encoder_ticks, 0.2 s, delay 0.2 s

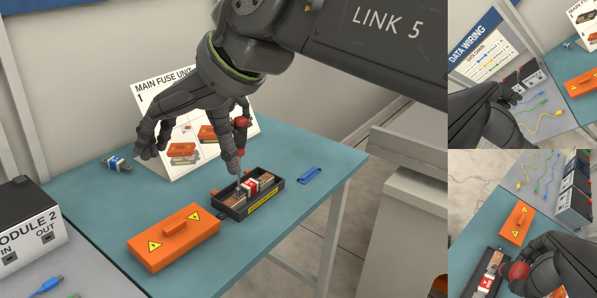R joints 108 15 -126 83 116 -49 -5, 535 -32 242, -19 -33 -93, 45 81 -38, 22, tips 13 22 104, 18 57 105, 3 57 105, -10 51 103, -23 53 92. L joints 38 111 -23 128 95 -60 33, 399 377 425, 0 0 -100, -100 0 0, 81, tips 13 10 103, 18 -89 104, 3 -90 105, -11 -90 102, -24 -88 86. Torso joints 882. Base. Camera 201 678 648, 40 -76 -51, -89 -46 -1
3282,2219,617,2989,3366,1493,1988,22,13,22,104,18,57,105,3,57,105,-10,51,103,-23,53,92,2479,3312,1791,3507,3124,1360,2420,81,13,10,103,18,-89,104,3,-90,105,-11,-90,102,-24,-88,86,882,0,0,2048

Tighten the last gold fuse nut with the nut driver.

3307,2207,602,3048,3163,1426,2845,8,15,34,101,17,47,102,3,51,103,-10,51,103,-23,53,92,2480,3312,1788,3508,3124,1362,2419,81,13,10,103,18,-89,104,3,-90,105,-11,-90,102,-24,-88,86,883,0,0,2048
